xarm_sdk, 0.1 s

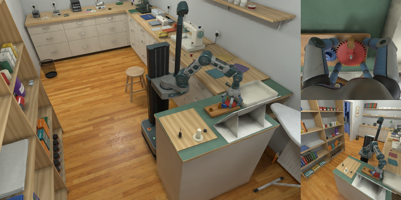R 518 370 931, 0 0 -100, 72 70 0, 100, tips 0 -59 157, 59 0 157, 0 59 157, -59 0 157. Base. Camera 1497 -742 2070, -72 28 -63, 39 92 -3
arm.set_servo_cartesian([517.8, 370.1, 930.9, 180.0, 0.1, 134.3])
arm.set_gripper_position(528)
arm.move_thumb(0.0, -59.3, 157.2)
arm.move_index(59.1, 0.0, 157.1)
arm.move_middle(0.0, 59.3, 157.3)
arm.move_ring(-58.9, 0.0, 157.4)
base.move(0.0, 0.0, 0.0)

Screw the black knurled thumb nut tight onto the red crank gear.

arm.set_servo_cartesian([517.7, 370.2, 931.2, 180.0, 0.1, 134.3])
arm.set_gripper_position(552)
arm.move_thumb(0.0, -62.0, 157.1)
arm.move_index(62.0, 0.0, 157.1)
arm.move_middle(0.0, 62.2, 157.3)
arm.move_ring(-61.7, 0.0, 157.4)
